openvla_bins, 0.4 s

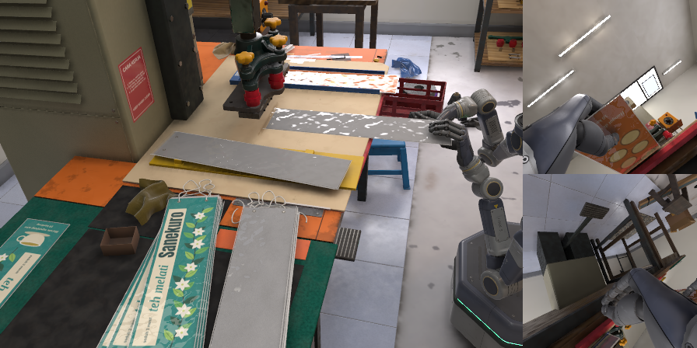R 526 -200 1738, -93 -29 22, -34 91 -24, 0, tips 15 40 125, 21 51 125, 4 51 125, -13 51 122, -27 53 109. L 506 -131 1482, -91 -34 24, -17 83 54, 8, tips 15 -35 124, 22 -59 125, 5 -57 124, -12 -56 122, -28 -57 109. Base. Camera 1580, -9 -80 -59

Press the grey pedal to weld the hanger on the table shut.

111 175 139 51 153 144 0 129 130 127 128 127 128 128 126 127 128 128 128 128 128 128 118 149 100 139 129 75 29 128 129 128 127 127 128 128 126 129 128 128 128 128 126 128 128 128 128
